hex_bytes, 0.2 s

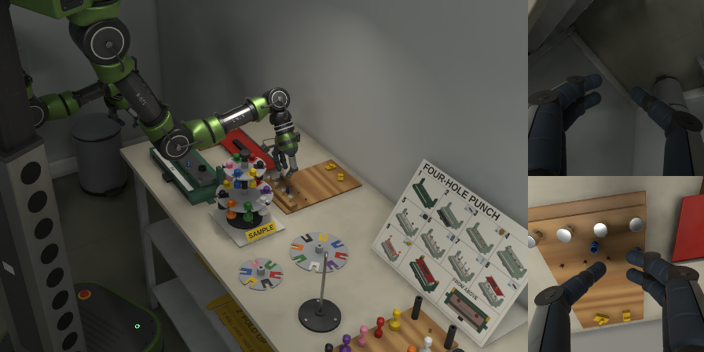R 96 1160 1646, 2 99 11, -50 -9 86, 22, tips 0 -20 146, 12 19 147, -12 19 146. L -467 1208 1995, 19 94 28, -98 15 16, 32, tips 0 25 145, 12 -24 147, -12 -24 146. Base. Camera 2038, 1 58 81, 100 -2 0

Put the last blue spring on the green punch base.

7F87A280E85583479DD2D800800800800800800800800800800800800800800800BF8800800800800800800800800800800800800
